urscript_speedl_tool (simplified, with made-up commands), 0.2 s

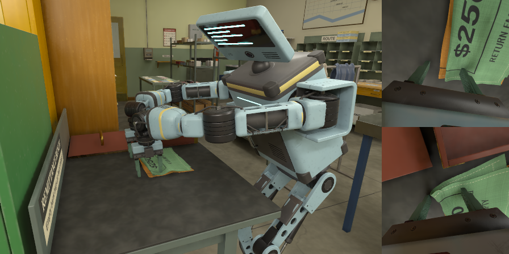R -227 453 1069, 6 100 3, 94 -6 34, 73. L -155 453 890, 6 100 2, 94 -6 33, 74. Base. Camera 468, 0 29 96, 100 -1 0

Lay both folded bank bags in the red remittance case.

right: speedl(in_tool([0.003, 0.007, -0.001, -0.01, 0.00, 0.00]), a=5)
right: rq_move(108)
left: speedl(in_tool([0.002, 0.009, 0.000, -0.01, 0.02, 0.00]), a=5)
left: rq_move(110)
set_base([0.000, 0.000, 0.00])
